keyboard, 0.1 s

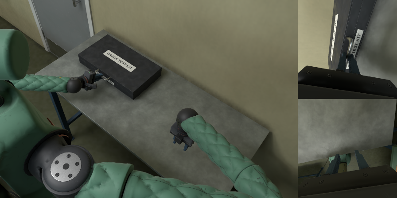R 181 1117 606, -1 100 0, 77 1 -64, 46. L -249 1252 1130, 58 41 70, -26 91 -32, 10. Base. Camera 1317, 3 79 61, 100 -3 0

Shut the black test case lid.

L> x3
